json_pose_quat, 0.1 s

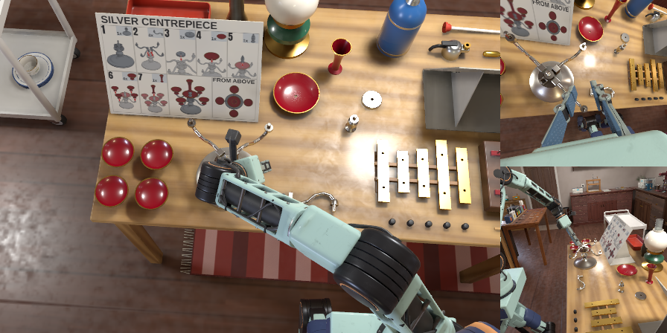R 408 341 218, 43 -26 -87, 21 -91 37, 34. Base. Camera -19 340 1381, 35 1 -94, 5 -100 1
{"arm": {"position": [0.408, 0.341, 0.218], "rotation": [0.163, 0.956, 0.141, 0.199], "gripper": 0.034}, "base": [0.000, 0.000, 0.000]}

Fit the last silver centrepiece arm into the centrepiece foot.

{"arm": {"position": [0.408, 0.325, 0.212], "rotation": [0.130, 0.972, 0.069, 0.186]}}
